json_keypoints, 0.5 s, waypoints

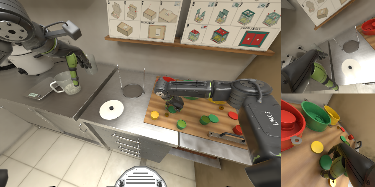R 473 -208 25, 0 -1 -100, 4 -100 1, 41, tips 15 8 124, 15 86 126, 6 43 74, -9 40 66, -22 39 59. L 433 228 317, 0 0 -100, -100 0 0, 96, tips 15 12 123, 21 -106 124, 4 -106 125, -13 -107 122, -28 -104 102. Base. Head 0 46. Camera 108 -2 542, 69 0 -72, 0 -100 0
{"right": {"points": [473.1, -206.9, 144.7, 472.2, -177.4, 24.5, 474.3, -238.4, 25.0], "thumb": [15.0, 8.4, 124.2], "index": [15.3, 85.7, 125.6], "middle": [6.4, 43.1, 74.1], "ring": [-9.5, 40.0, 65.5], "little": [-21.6, 38.7, 59.4]}, "left": {"points": [433.0, 227.7, 437.4, 375.1, 227.8, 317.3, 491.1, 227.9, 317.4], "thumb": [15.0, 12.0, 123.1], "index": [21.1, -105.6, 124.2], "middle": [4.0, -106.2, 125.3], "ring": [-12.5, -106.9, 121.5], "little": [-28.1, -104.4, 102.2]}, "base": [0.0, 0.0, 0.000], "head": [0.000, 0.800]}

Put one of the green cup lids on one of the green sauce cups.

{"right": {"points": [473.2, -206.9, 140.0, 472.4, -179.6, 19.8, 474.5, -235.7, 20.2], "thumb": [14.8, 13.8, 125.1], "index": [15.2, 81.9, 125.5], "middle": [6.4, 43.3, 73.6], "ring": [-9.5, 40.0, 65.6], "little": [-21.5, 38.7, 59.5]}, "left": {"points": [432.8, 227.5, 437.2, 374.8, 227.6, 317.2, 490.8, 227.7, 317.3]}}
